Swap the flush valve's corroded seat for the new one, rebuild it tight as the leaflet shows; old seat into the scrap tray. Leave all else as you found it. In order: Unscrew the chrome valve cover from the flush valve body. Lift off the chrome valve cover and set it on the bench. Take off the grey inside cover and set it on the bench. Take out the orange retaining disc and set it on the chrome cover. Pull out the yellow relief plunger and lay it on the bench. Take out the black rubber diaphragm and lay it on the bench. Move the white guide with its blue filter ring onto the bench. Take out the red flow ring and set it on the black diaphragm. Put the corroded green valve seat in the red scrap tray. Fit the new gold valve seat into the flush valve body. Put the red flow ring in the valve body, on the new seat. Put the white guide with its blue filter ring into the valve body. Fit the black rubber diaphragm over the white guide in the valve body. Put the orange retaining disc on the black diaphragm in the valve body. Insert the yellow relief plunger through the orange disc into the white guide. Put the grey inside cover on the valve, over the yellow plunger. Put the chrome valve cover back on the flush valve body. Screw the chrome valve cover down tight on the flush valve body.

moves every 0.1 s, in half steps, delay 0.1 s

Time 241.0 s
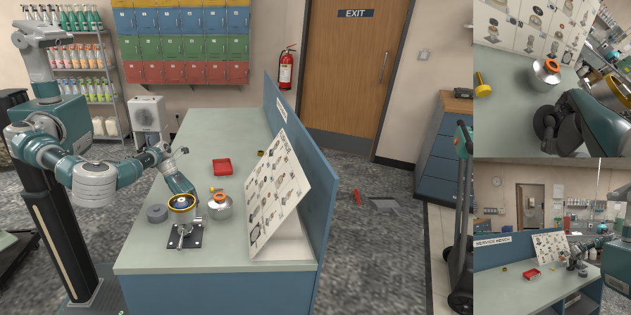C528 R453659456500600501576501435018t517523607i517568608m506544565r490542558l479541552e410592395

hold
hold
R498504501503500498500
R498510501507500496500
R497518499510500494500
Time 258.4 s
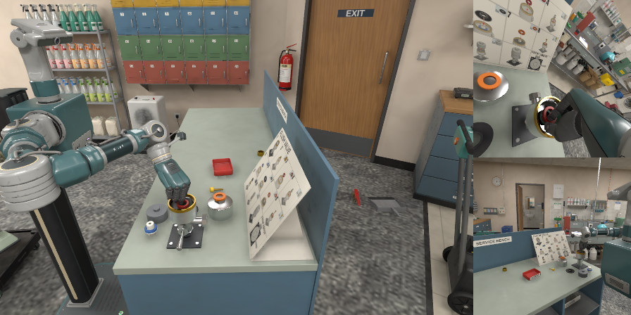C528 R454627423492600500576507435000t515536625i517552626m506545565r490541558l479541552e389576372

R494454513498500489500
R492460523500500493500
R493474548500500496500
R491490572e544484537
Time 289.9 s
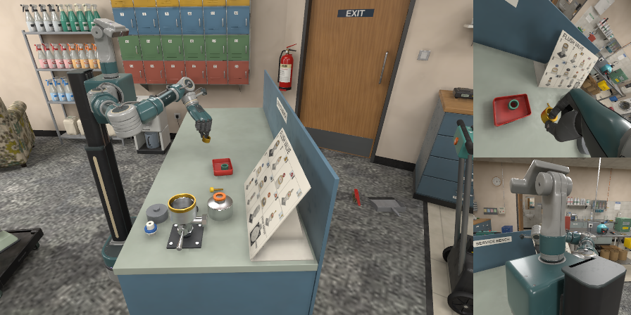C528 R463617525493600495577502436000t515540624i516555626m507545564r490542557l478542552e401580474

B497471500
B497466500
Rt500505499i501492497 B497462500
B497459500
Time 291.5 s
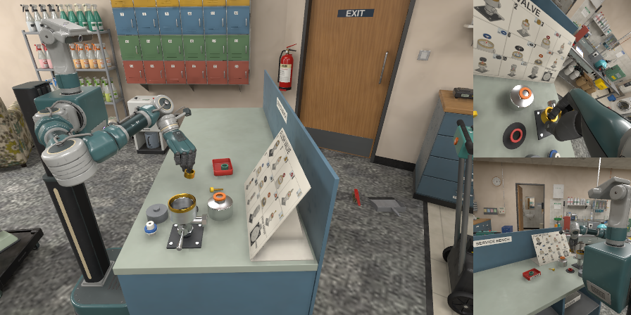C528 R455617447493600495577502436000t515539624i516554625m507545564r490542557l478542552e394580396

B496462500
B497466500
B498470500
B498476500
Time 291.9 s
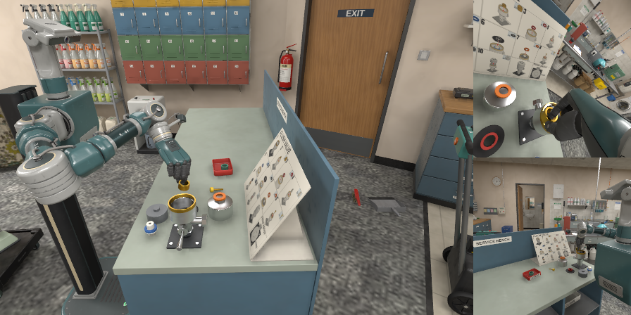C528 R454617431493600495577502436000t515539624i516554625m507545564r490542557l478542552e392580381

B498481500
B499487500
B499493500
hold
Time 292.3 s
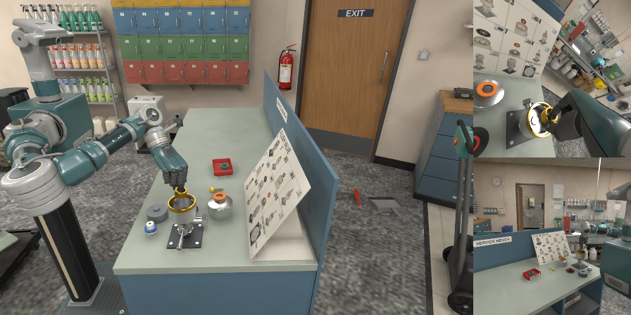C528 R453617423493600495577502436000t515539624i516554625m507545564r490542557l478542552e392580374

hold
hold
hold
Rt501506498
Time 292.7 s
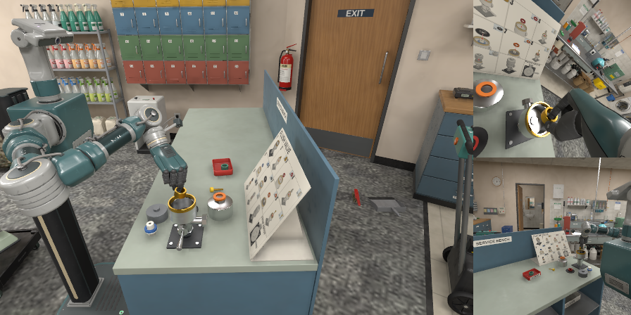C528 R453617424493600495577502436000t515539624i516554625m507545564r490542557l478542552e391580374

hold
hold
R497508502502500499500
R497520502502500496500
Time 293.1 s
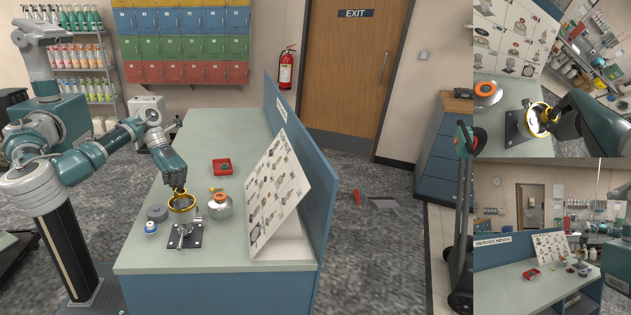C528 R453617423493600495577502436000t515539624i516554625m507545564r490542557l478542552e391581374

R498534501506500494500
R498542501510500494500
R497538499510502497500
R500528500507502500500
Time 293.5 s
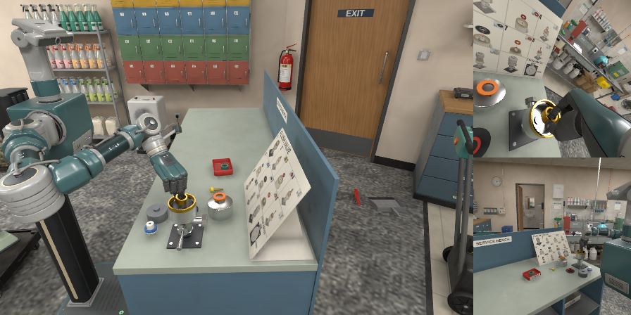C528 R453625423496600500577503436000t515539624i516554625m507545564r490542557l478542552e388585372

R501522502508500507500
R502518499511500512500
R502514499513500515500
R502514499510500517500
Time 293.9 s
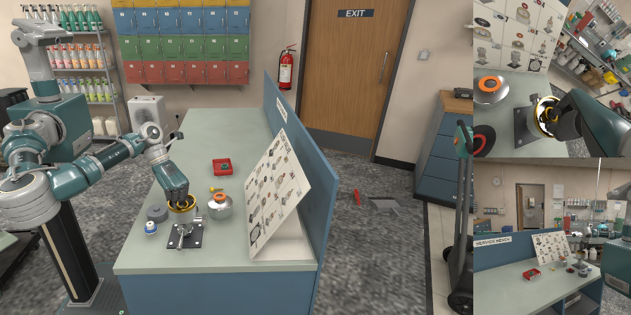C528 R454630423490599508576512436000t515539624i516554625m507545564r490542557l478542552e387586371

R502514503501498522500
R501510506495496524500
R501510506493494520500
R499510503493496516500
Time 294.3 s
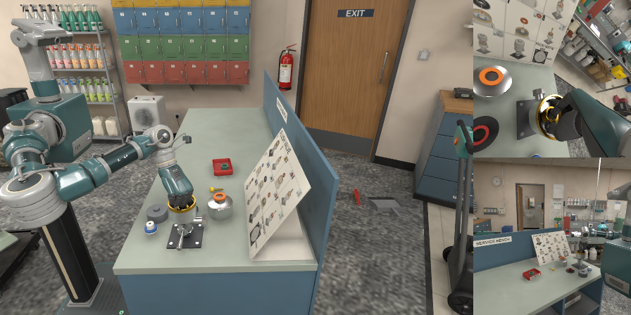C528 R454633423474596509574525437000t515539624i516554625m507545564r490542557l478542552e392587375

R498510504497498511500
R498508504499498505500t501505498i501495498
Rt500502500i500499500
R497502502t500499500i500501500
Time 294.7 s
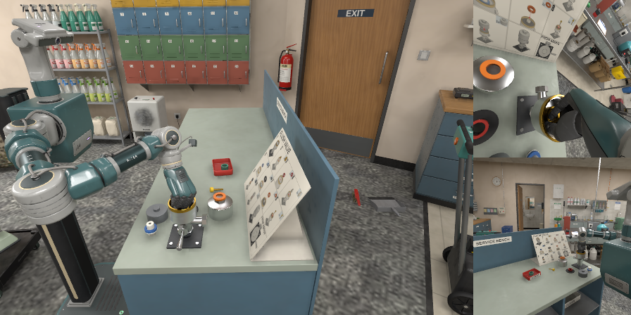C528 R454635423468594506573529438000t515538624i516554625m507545564r490542557l478542552e393587376

Ri500502500
Rt500498500i500503500
Rt500497500i499503500
Ri499504501
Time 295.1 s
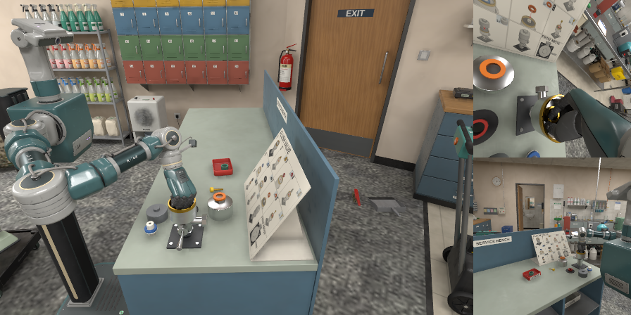C528 R454635423468594506573529438000t515537624i517555625m507545564r490542557l478542552e393587376

Rt500496500
Rt500495500i499504501
Ri499505501
Rt500494501
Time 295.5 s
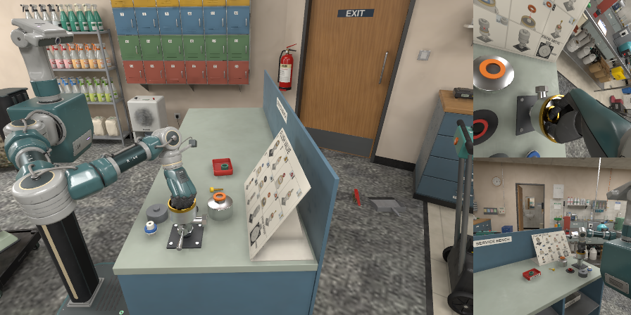C528 R454635423468594506573529438000t515537623i516556625m507545564r490542557l478542552e393587376

Ri499505501
Rt501493502i499505501
R496500505i499506501
R496494505499500498500
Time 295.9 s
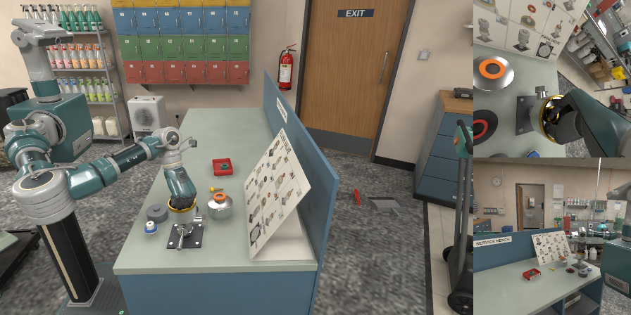C528 R454635423468594506573529438000t515536624i516557625m507545564r490542557l478542552e393587376

R496486505500502496500t501493501
R497478502499502494500e494486494
R497468502498500492500t500494501i500498500
R497452502499500491500i501496499
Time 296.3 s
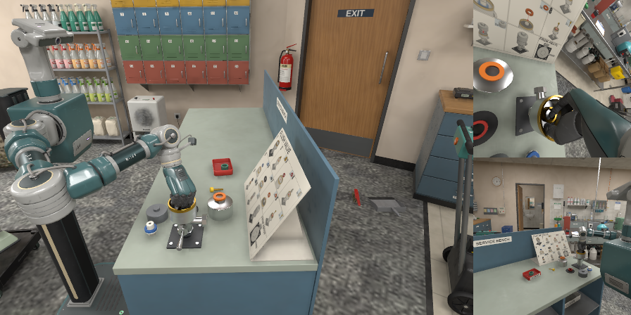C528 R454632423470595506573527438005t516533624i515562626m507545564r490542557l478542552e393585375

R497442502499502491500
R497450499500502493500t499501500i500499500m500500502r500499502l500499501
R498466501t500504500r500499504l500500503
R498482501m500498505l500498505
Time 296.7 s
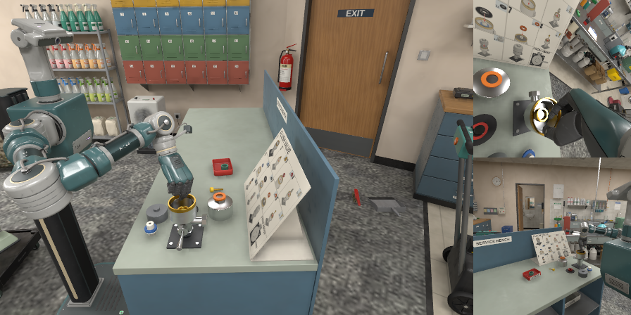C528 R454622423476597506574523437007t515530625i516559625m507545565r490541558l478541552e392582375

Rt500503500m500499504l500499503
Rm500500502r500500502
Rm500500502l501500502
Rm500500502r500500502
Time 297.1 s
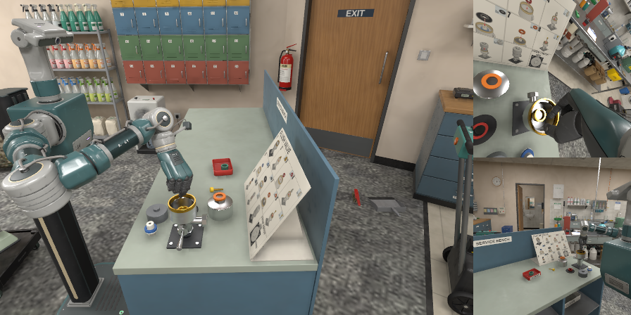C528 R454620423476597507574523437002t516534625i516559626m507544570r490541563l479540557e392582375

Rr499500502
Rm499500502l500500502
R499500503m499500502r500500502
Rm500500502l500499501
Rm500500502r500499501
Rr500499501
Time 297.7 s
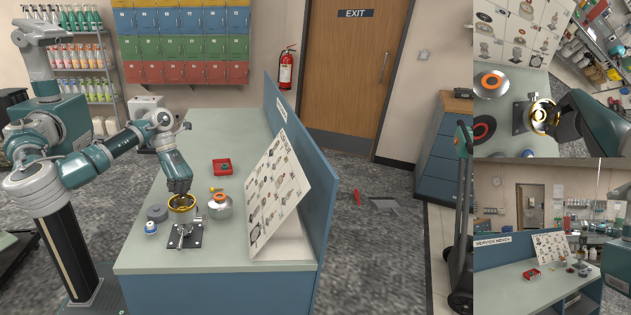C528 R454621423476597507574523437002t516534625i516559626m506543574r490540566l478539560e392582375

hold
R496496509499500498500
R494494517
R493490536500500496500
R489486557498500492500
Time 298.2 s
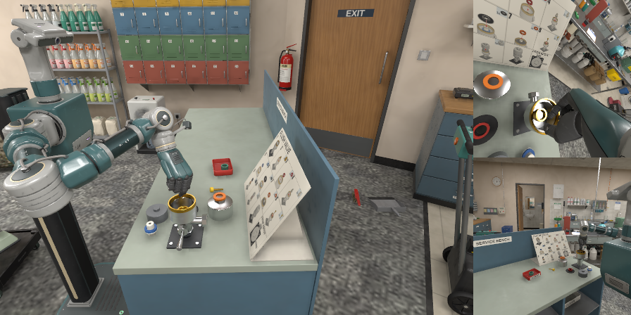C528 R453620425477597506574522437002t515534625i516559626m506543574r490540566l478539560e394581376

R487492577497502490500
R485510590497502488500
R484538588496500486500
R484566572496500486500
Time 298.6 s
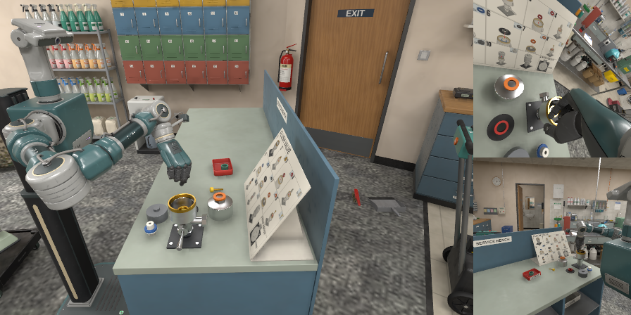C528 R452621442485599504575514436002t515534625i516559626m506543574r490540566l478539560e403583385

R486584556496500486500
R489594545497500488500
R492590539498500489500
R491580533498500489500e524444525
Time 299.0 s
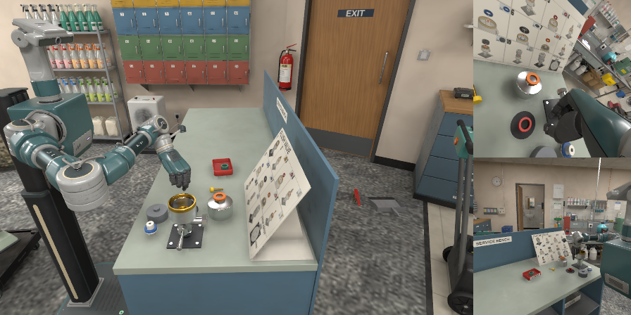C528 R450639453494600501576505436002t515534625i516559626m506543574r490540566l478539560e407594392

R492560526499500491500
R495538515
R496524509501500497500
R498508504
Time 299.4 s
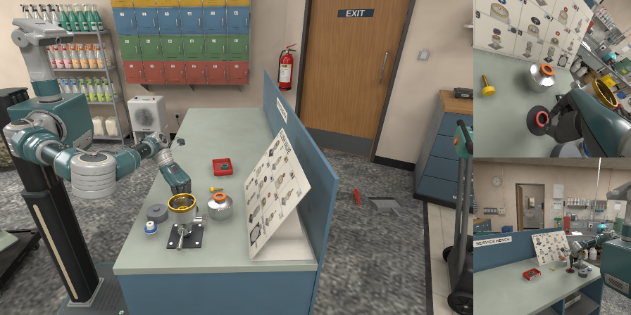C528 R449651458500600500576500435002t515534625i516559626m506543574r490540566l478539560e411587396

R497500502500500500500
hold
R499498503
R499504503
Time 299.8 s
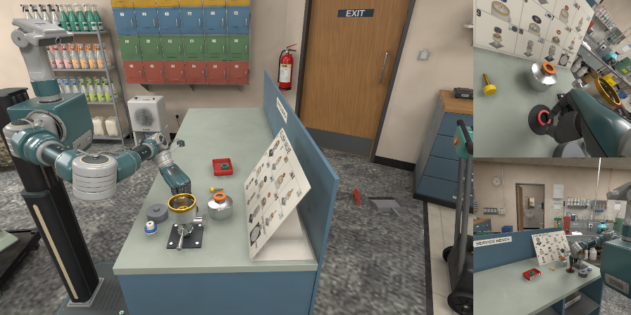C528 R449652458500600500576500435002t515534625i516559626m506543574r490540566l478539560e411587396

R499512503
R497518502
R497524502
R497524502
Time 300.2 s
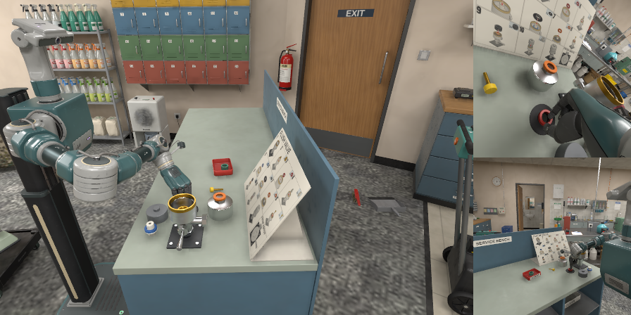C528 R449655458500600500576500435002t515534625i516559626m506543574r490540566l478539560e411589396

R498522504
R498514504
hold
hold
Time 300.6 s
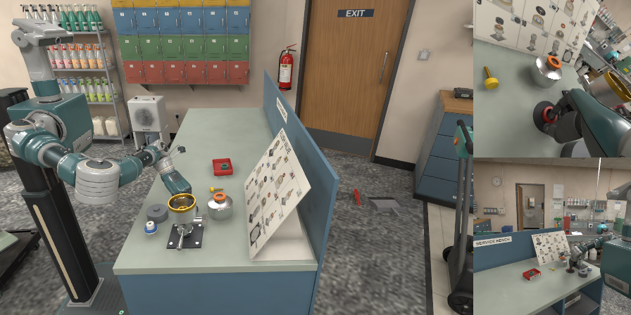C528 R449659458500600500576500435002t515534625i516559626m506543574r490540566l478539560e411591397

Rt499504500i500497500
Rt500506500i501495500
Rt500506500i501495500
Rt500506500i501494500
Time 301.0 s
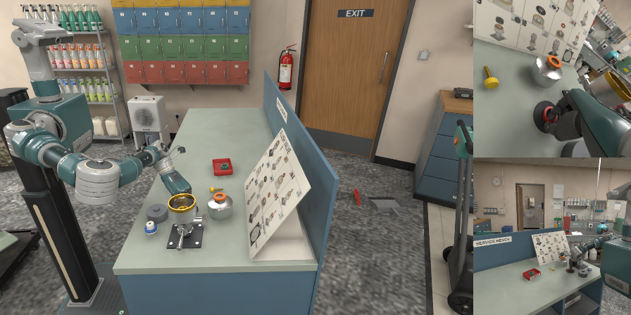C528 R449659458500600500576500435000t515538625i516556626m506543574r490540566l478539560e411591397

Rt500504499i500496499
Rt501509497i501492497m500500497r500500498l501501498
Rt501509496i501492496r500500497
Ri501495497m500500497r500500497l501500497
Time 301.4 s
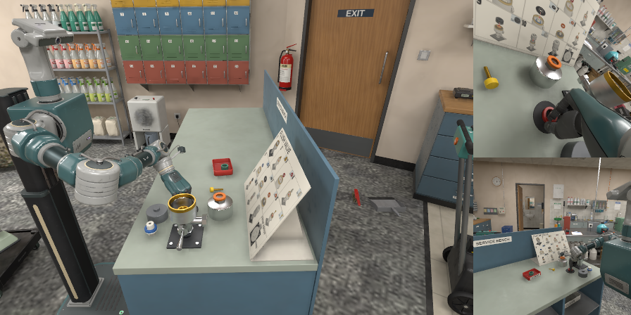C528 R449659458500600500576500435000t515538625i516554626m506543572r490540564l479540558e411591397

Rm500500497r500500497l500500498
Rt501508497i501493497m500500497r500500497l500500498
Rt501507498m500500497r500500497l500500498
hold
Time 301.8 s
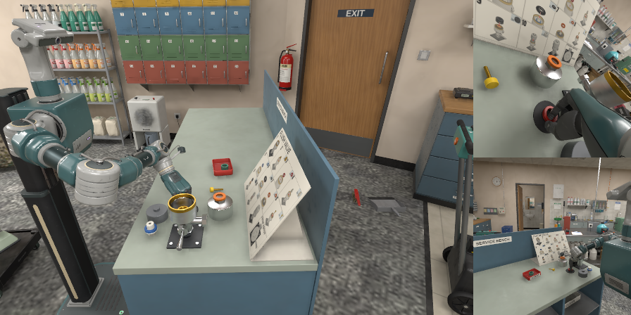C528 R449659458500600500576500435000t515540624i516556625m506544568r490540561l479540555e411591397

R498492501m500500497r500501498l500501498
R498480501
R498466501
R498454501m500501498r500501498l500501499e500470496
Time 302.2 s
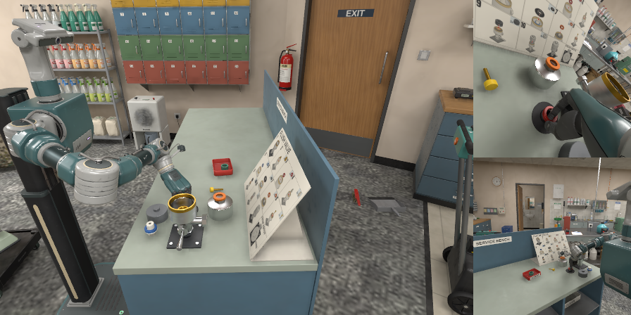C528 R449655458500600500576500436000t515539624i516555625m506544566r490541559l479540553e411590396

R499440491
R501426481498500501500
R502412471499500503500
R504404463499500503500
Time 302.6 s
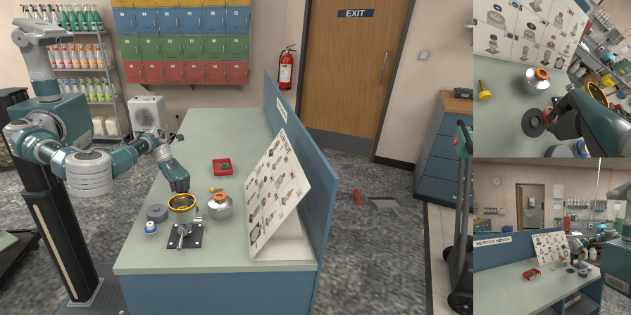C528 R450640454499600500576501435000t515539624i516555625m506545564r490541557l478541553e408581392

R505404456500500504500e467448463
R505410449499500505500
R508428431
R511454415499500503500
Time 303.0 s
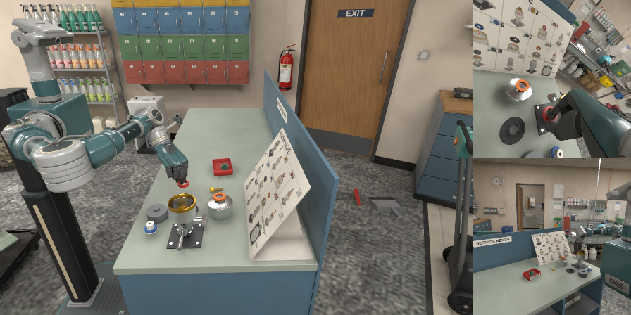C528 R451621442496600500576503436000t515539624i516555625m506545564r490542557l478541553e400572382

R510484413500500504500
R509504423
R507510445
R504508470498500501500
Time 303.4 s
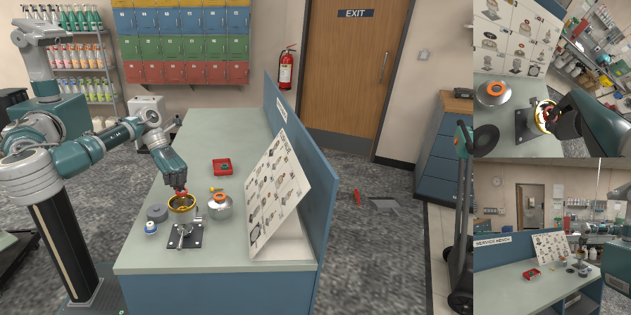C528 R453620425494600501576505436000t515539624i516555625m506545564r490542557l478541553e389574373

R500504488
hold
hold
hold
R498510501
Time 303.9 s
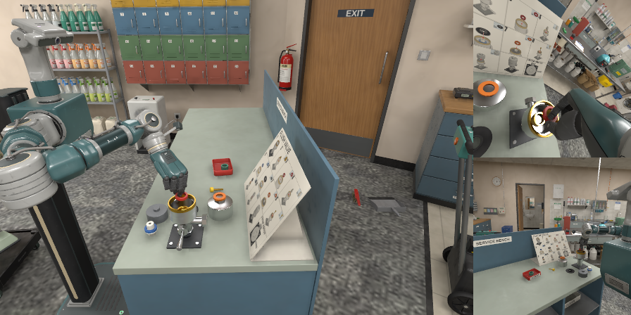C528 R453621423493600500576505436000t515539624i516555625m506545564r490542557l478541553e388574372

R498524504e499504498
R498532504501500502500e500506500
R498534504503500505500
R499530503504500511500
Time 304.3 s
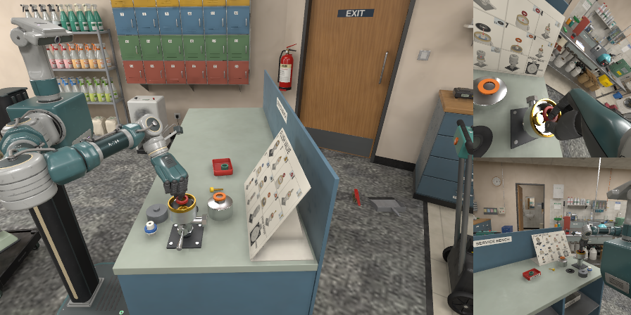C528 R453626424493600501576506436000t515539624i516555625m506545564r490542557l478541553e388576372

R501522502505500516500
R501516502505500516500
R499514503505500513500
R497512502505500509500
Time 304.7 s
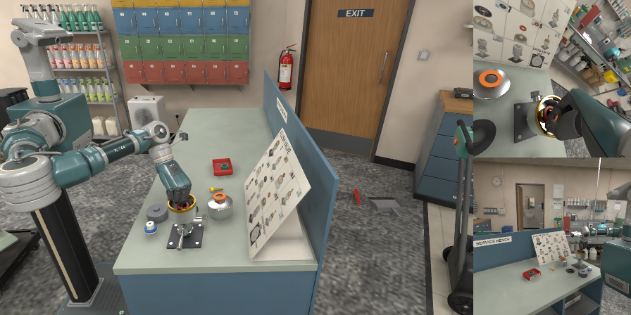C528 R453631424482598505575517436000t515539624i516555625m506545564r490542557l478541553e390577374

R497508502503500505500t501505498i501494498r500501500
R498504501t500502499i500498499r500501500
Rt500500499i500501500r500499500
Rt500499500i500502500r500499500
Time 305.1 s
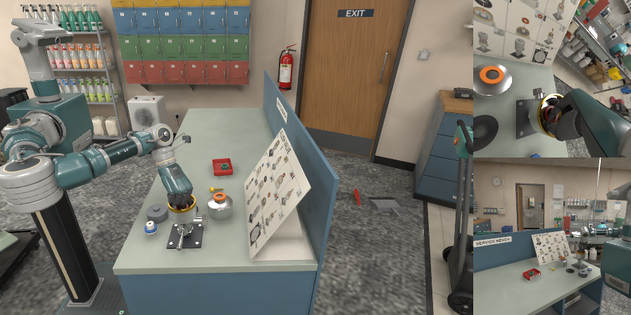C528 R453633424478597507574521436000t515538624i516555625m506545564r490542557l478541553e390578374

Rt500499500i500502500
Rt500498500i499503500
Rt500497500
hold
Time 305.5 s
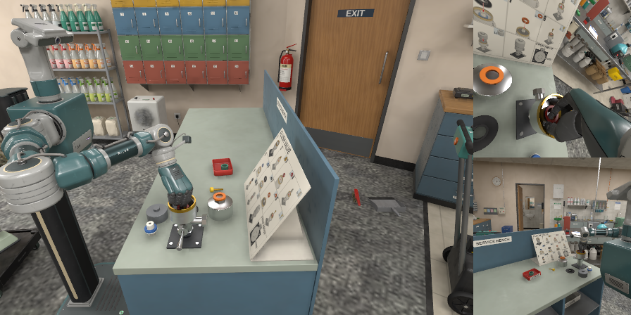C528 R453633424478597507574521436000t515538624i516558625m506545564r491541558l478541553e390578374

Rt500496501
Ri500499500
Rt500495501
hold
Rt500495501
Rt500494501
R497492502
R497484502t500494502
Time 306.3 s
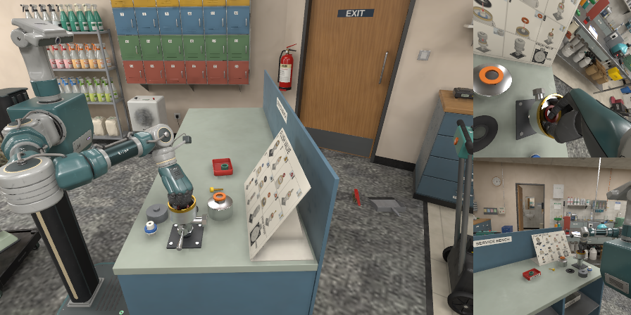C528 R453633423478597507574521436000t515537624i516558625m506545564r491541558l478541553e390578374

R498478504t500494502
R498474504499500498500
R498464501498500497500t499495501
R498458501495500496500
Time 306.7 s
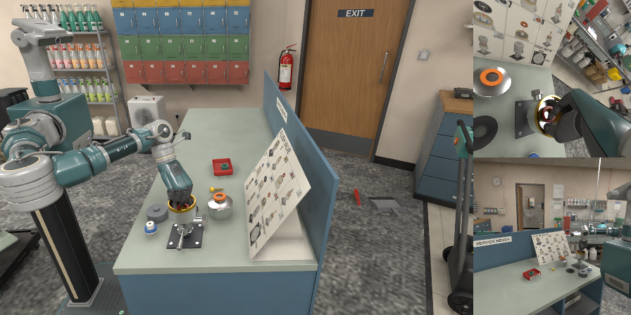C528 R453628424479598506575520436004t515533625i516558625m506545564r491541558l478541553e390576374

R498462501t500501499m500499503r500500502l500500502
R499472503499500498500t500503499i500501500m500498504r500498503
R498484501t500503499m500500503r500499506l501498503
R498494501m500498504l501498503
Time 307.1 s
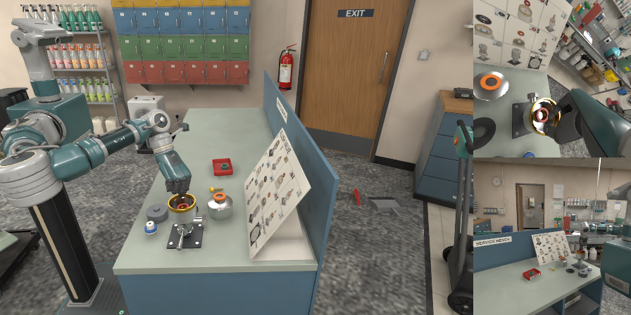C528 R454621424481598505575518436003t515533625i516559625m506543567r491540560l478541554e390574374

Rm500498504l500500503
Rt500501500m500499504r500500502l500500503
R497498502t500498500i499503500
R489494502499500498500t500492500i499508500r499500502e494492497
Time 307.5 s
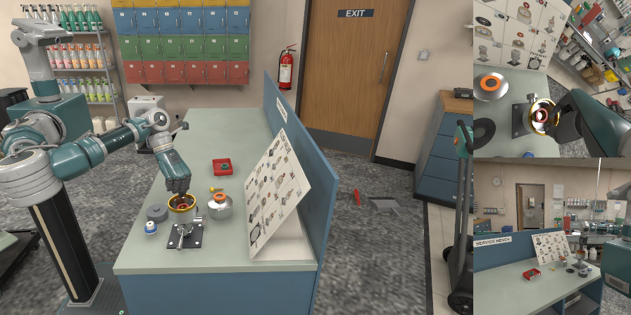C528 R454620423481598505575518436001t515534624i516559625m506542572r491540565l479540558e390574374

R479488503498500497500t500489500i499511500m500501501l500499501
R456482504497500495500m500501502
R436482505499500494500
R420488505499500491500
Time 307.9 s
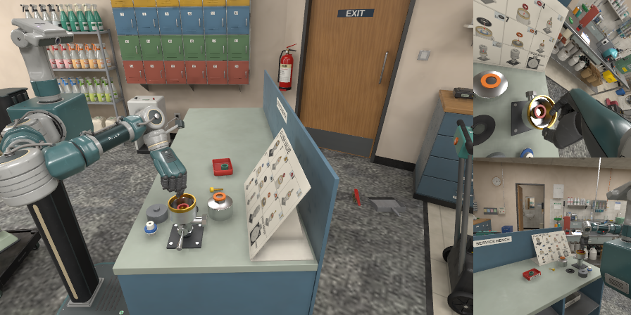C528 R447618424484599504575515436018t515524625i515570625m506543574r490540566l478539560e386572371

R410502504498500492500
R420526505498500492500
R438550505498500489500
R462574506498500489500e476524486
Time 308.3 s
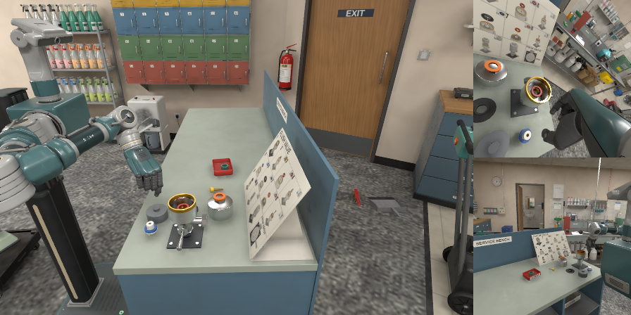C528 R431621424491600502576508436019t515523624i515571625m506543574r490540566l478539560e377576366

R478588506499500491500
R489586504498500492500
R493572504499500494500
R498548504500500496500
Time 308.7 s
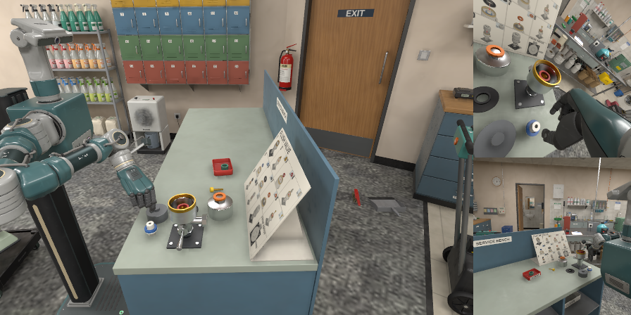C528 R427639424498600500576502436019t515523624i515571625m506543574r490540566l478539560e376582365

R498528504500500496500
R497514502
hold
hold
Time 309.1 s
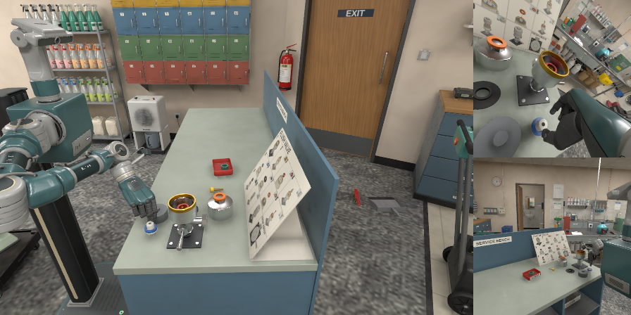C528 R427645425500600500577500436019t515523624i515571625m506543574r490540566l478539560e376584365

hold
R499508503
R499518503
R499526503
R498528504
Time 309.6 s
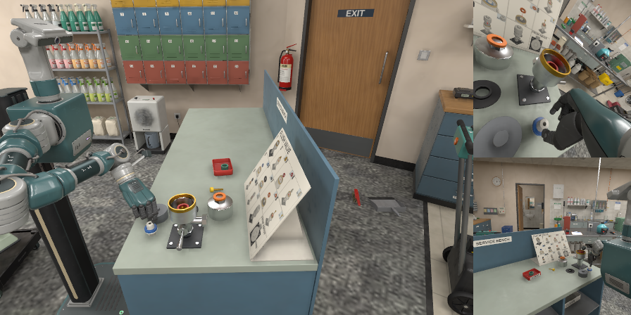C528 R427648425500600500577500436019t515523624i515571625m506543574r490540566l478539560e377586366

R497526502
R497522502e500502500
hold
R499502503
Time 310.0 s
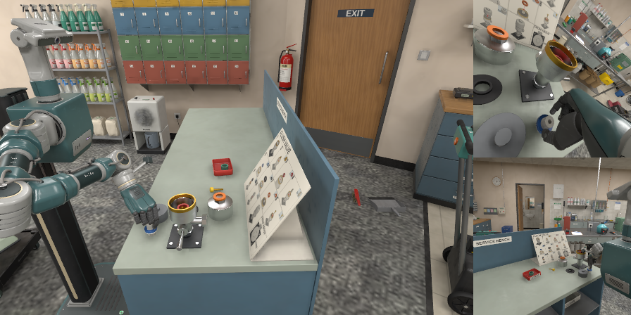C528 R426653425500600500577500436019t515523624i515571625m506543574r490540566l478539560e378587366

hold
Rt500507500i500494500
hold
Rt500506500i500494500
Rt500505500i501494500
